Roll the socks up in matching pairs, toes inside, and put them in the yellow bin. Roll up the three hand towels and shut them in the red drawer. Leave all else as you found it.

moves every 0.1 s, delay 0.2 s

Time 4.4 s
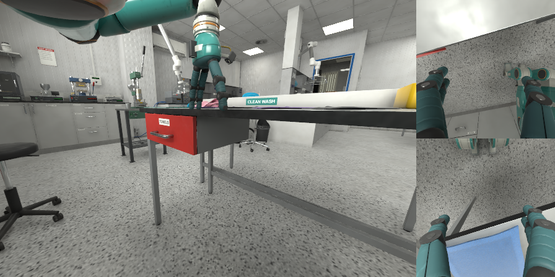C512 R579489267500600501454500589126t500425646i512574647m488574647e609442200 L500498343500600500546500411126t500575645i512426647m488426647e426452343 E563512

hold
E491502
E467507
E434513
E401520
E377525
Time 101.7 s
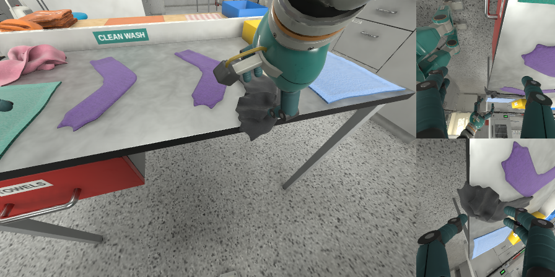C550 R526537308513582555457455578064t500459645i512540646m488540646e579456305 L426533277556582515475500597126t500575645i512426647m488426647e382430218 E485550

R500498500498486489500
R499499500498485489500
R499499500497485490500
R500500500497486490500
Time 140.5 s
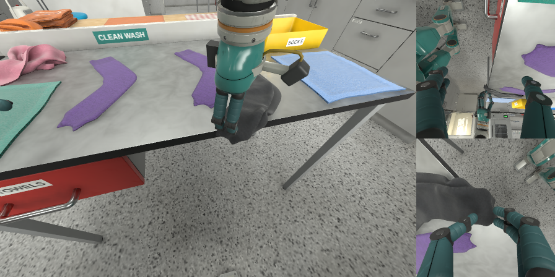C550 R514549304506599513457514411029t500476645i512522647m488522647e561437304 L426533277556582515475500597126t500575645i512426647m488426647e382430218 E485550

hold
R500497499502499499500t500496500i500504500m500504500
R500495497505497498500t500487500i500513500m500513500
R500492495509496496500t500483500i500517500m500517500
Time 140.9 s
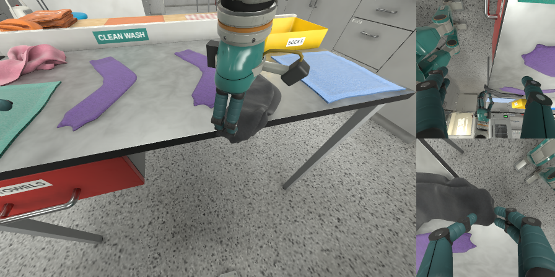C550 R514549304506599513457514411030t500476645i512523647m488523647e561437304 L426533277556582515475500597126t500575645i512426647m488426647e382430218 E485550

R499490494511495495500
R499489494512495495500
R499489495512495496500
R499491496510496497500
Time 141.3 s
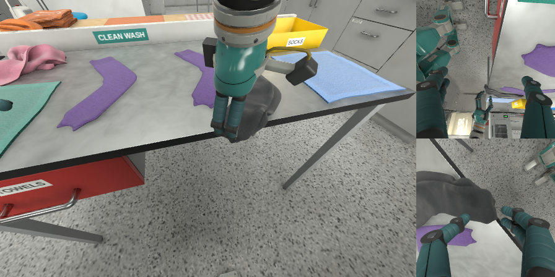C550 R514545302510596525463527411059t500461646i512537647m488537647e555433303 L426533277556582515475500597126t500575645i512426647m488426647e382430218 E485550

R499493497507497497500
R500497498
R500499499
R500500500500500500500
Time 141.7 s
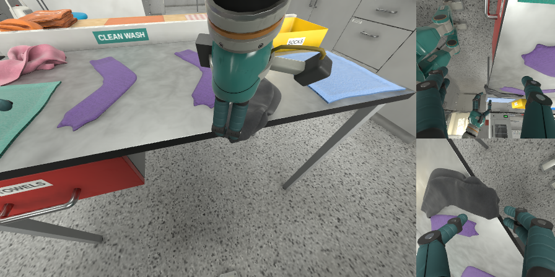C550 R514541301513591539471541414065t500458645i512540647m488540647e548431301 L426533277556582515475500597126t500575645i512426647m488426647e382430218 E485550

R500500500
hold
Rt500498500i500502500m500502500
R501502498502500499500t500490500i500510500m500510500
R501503495506500498500
R501506491509500497500
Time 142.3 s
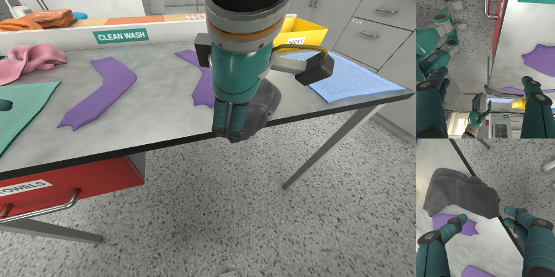C550 R514541301513591540471542414066t500458645i512541647m488541647e547431301 L426533277556582515475500597126t500575645i512426647m488426647e382430218 E485550

R500509489513500496500
R500511489515500495500
R500512491515500495500
R499513494514500495500
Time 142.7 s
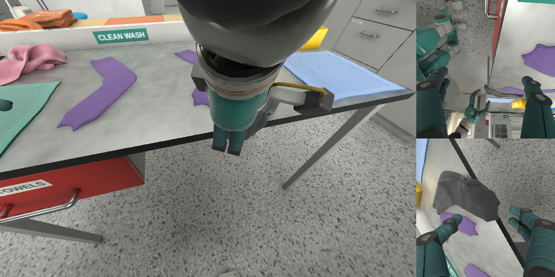C550 R515544297518582554474557422084t500449645i512550647m488550647e537436299 L426533277556582515475500597126t500575645i512426647m488426647e382430218 E485550

R498515496514500496500
R497517498513500496500
R496519498512500496500e472532483
R496520499512500496500
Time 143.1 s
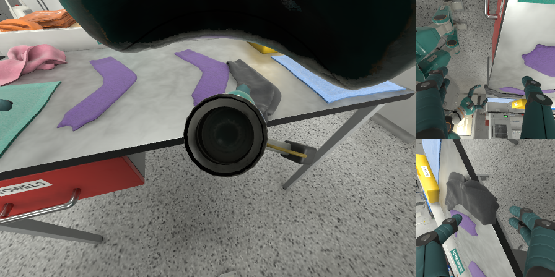C550 R514549296523569568478572434084t500449645i512550647m488550647e521448295 L426533277556582515475500597126t500575645i512426647m488426647e382430218 E485550

R497519500512500496500
R498515501510500497500
R499509503507500497500
R501506508504500498500
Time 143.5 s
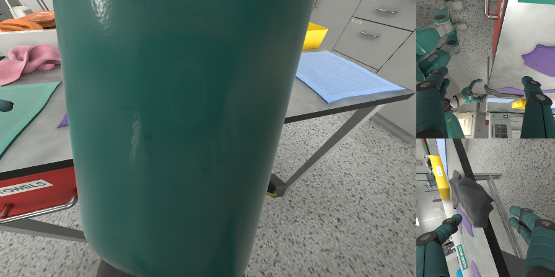C550 R513558296527552581483585451084t500449645i512550647m488550647e510463287 L426533277556582514475500597126t500575645i512426647m488426647e383430219 E485550

R504505513
R506503517
R506502519
R505500518
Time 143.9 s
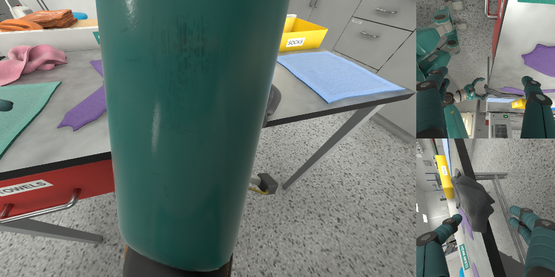C550 R514560301528547584485588455084t500449645i512550647m488550647e509468286 L426533277556582515475500597126t500575645i512426647m488426647e383430218 E485550

R504499516
R503498514
R502498511e508498507
R502499506
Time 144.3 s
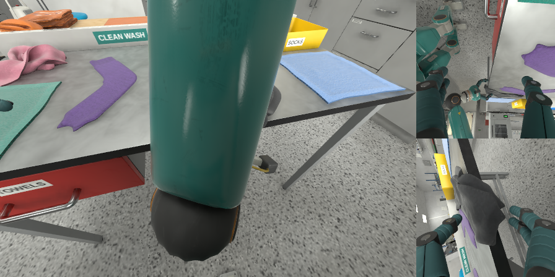C550 R516560308528547583485588455084t500449645i512550647m488550647e512466289 L426533277556582515475500597126t500575645i512426647m488426647e382430218 E485550

R501500502
hold
hold
hold
R500499500t500509500i500494500m500493500
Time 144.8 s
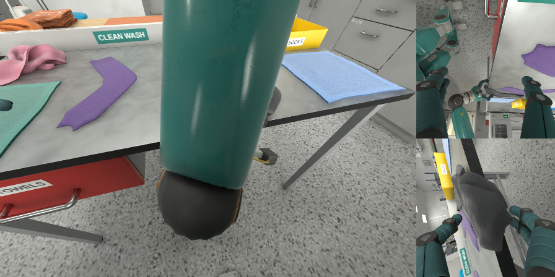C550 R516560310528547583485588455084t500449645i512550647m488550647e515465291 L426533277556582515475500597126t500575645i512426647m488426647e382430218 E485550

R500497499t500514500i500488500m500488500
R500495499i500488500m500488500
R499495499t500507500i500488500m500488500
R499496498t500507500i500488500m500488500
R500497498t500511500i500488500m500488500
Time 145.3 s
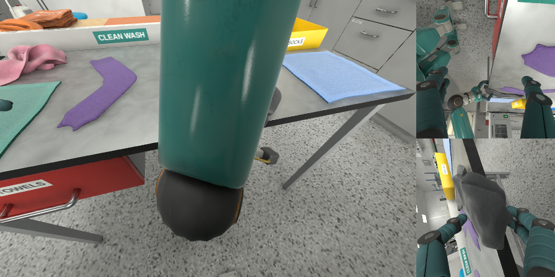C550 R516559310528547583485588455068t500458646i512543647m488543647e515464291 L426533277556582515475500597126t500575645i512426647m488426647e382430218 E485550

R500499497t500512500i500488500m500488500
R500499496t500512500i500500499m500500499
R501499495t500502499i500495499m500495499
R500499500t500505498i500490498m500490498
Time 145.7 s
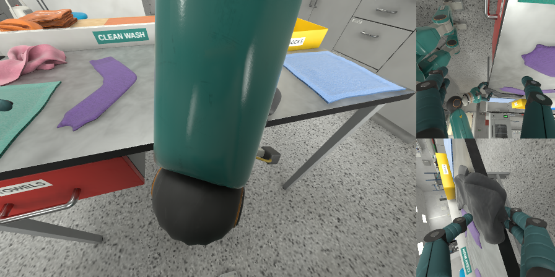C550 R516558309528548583485588455044t500470646i512531647m488531647e514464291 L426533277556582514475500597126t500575645i512426647m488426647e382430218 E485550

Rt500507497i500487498m500485497
Rt500508498i500488498
hold
Rt500504499i500489498m500487497
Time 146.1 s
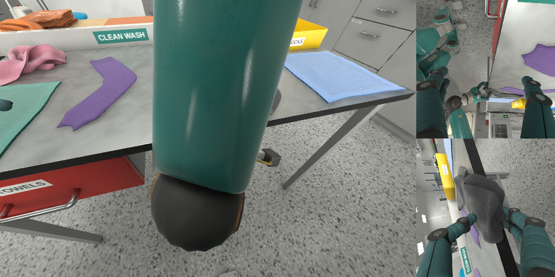C550 R516558308528548583485588455034t500477644i512528647m488530647e514464290 L426533277556582515475500597126t500575645i512426647m488426647e382430218 E485550

Rm500487497
Rt500503499i500489497m500486497
hold
R500497503502500500500t500501500i500490498m500488497
R500499503t500494501i500496499m500494498
R500499503503500501500t500486502i500504500m500502499
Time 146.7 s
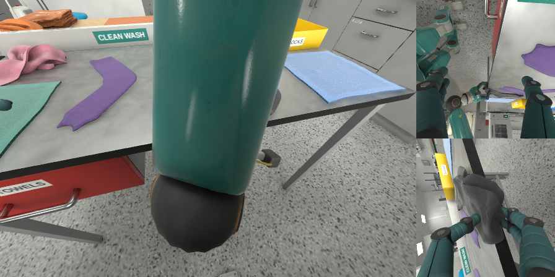C550 R516558308528548583485588454027t500483643i512526647m488528647e514464290 L426532277556582515475500597126t500575645i512426647m488426647e382430218 E485550

R501498504t500484502i500507500m500505499
R501498504t500488502i500507500m500505500
R500498503500500500500i500505500m500503500
hold
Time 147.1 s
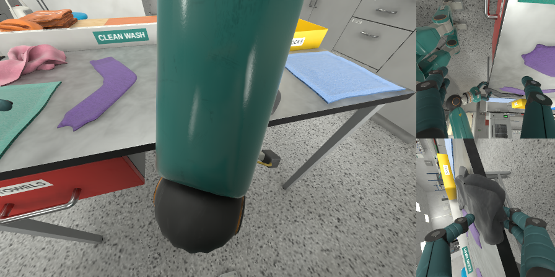C550 R516558309528546584485589457045t500470645i512531647m488532646e514465290 L426533277556582515475500597126t500575645i512426647m488426647e382430218 E485550

R500500500i500500501m500499500
Ri500499500m500499500
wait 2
R500500496
R501499492
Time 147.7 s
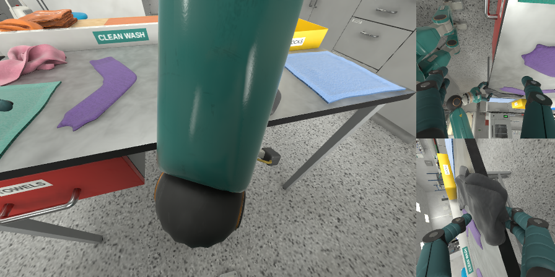C550 R516558309528546584485589457050t500466646i512533647m488534647e514464290 L426533277556582514475500597126t500575645i512426647m488426647e382430218 E485550

R501499491
R501499492
R501499491m500499500
R501499492
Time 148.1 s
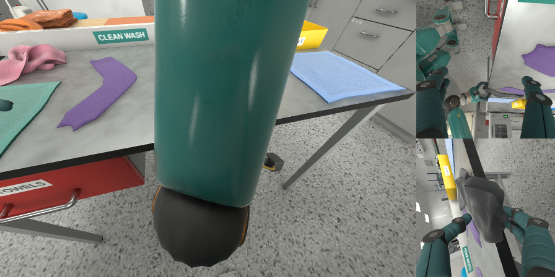C550 R517557307528546584485589457050t500466646i512533647m488534647e514465290 L426533277556582515475500597126t500575645i512426647m488426647e382430218 E485550

hold
R500500499
hold
hold
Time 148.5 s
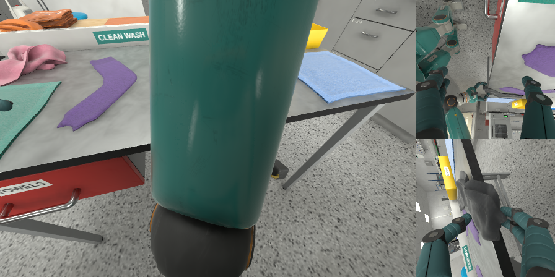C550 R517557304528546584485589457050t500466646i512533647m488533647e513466289 L426533277556582515475500597126t500575645i512426647m488426647e382430218 E485550

hold
R500498498t500509500i500492500m500491500
R500497497t500512500i500488500m500488500
R499496497t500502500i500499500m500499500
R499496497t500505499i500495499m500496499
R499496498t500501500i500499500m500499500
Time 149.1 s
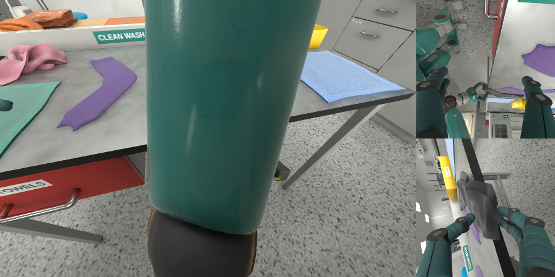C550 R517556303528546584485589457038t500472646i512528647m488527647e513466289 L426533277556582515475500597126t500575645i512426647m488426647e382430218 E485550

R500496498t500507499i500495499m500494499
R500496499t500509498i500493499m500493499
R500496499t500501500i500499500m500499500
R500495499t500503500i500497500m500497500
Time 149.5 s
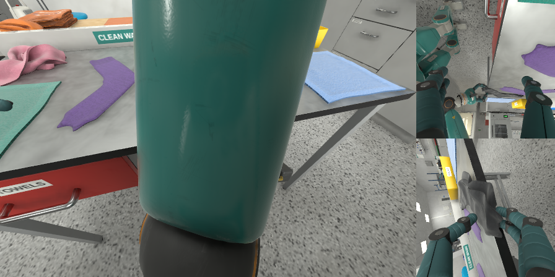C550 R517554302528546584485589457029t500477645i512524646m488523646e512464289 L426533277556582515475500597126t500575645i512426647m488426647e382430218 E485550

R500495499t500497501i500500501m500500501
hold
R499499500
hold
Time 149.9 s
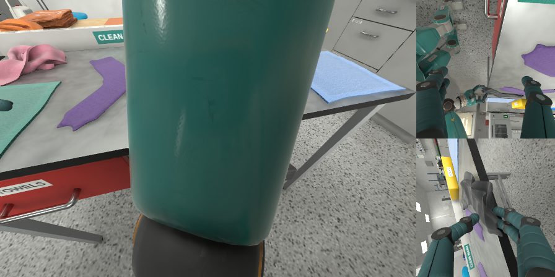C550 R517553302528546584485589457023t500480645i512521646m488520646e512463289 L426533277556582515475500597126t500575645i512426647m488426647e382430218 E485550

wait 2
R500501500t500504500i500495500m500495500
R500502499
R500503498t500504500i500495500m500494500
Rt500504501i500495500m500494500
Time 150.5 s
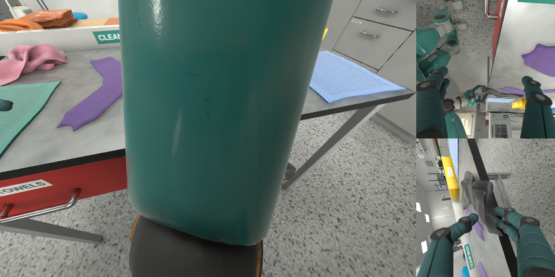C550 R516553302528546584485589457024t500479645i512521647m488520647e512463289 L426533277556582515475500597126t500575645i512426647m488426647e382430218 E485550

R500502499t500504501i500495500m500494500
R499503499t500505500i500495500m500494500
R499503498t500506500i500494500m500494500
R500502498t500506500i500494500m500494500
